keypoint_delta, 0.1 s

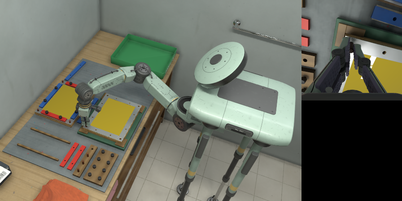R -230 1370 1107, -1 100 0, 10 0 100, 6. Base. Camera 1457, 7 72 69, 100 -10 0

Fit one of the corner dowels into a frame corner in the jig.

R499514503502500504501500493 B500500500
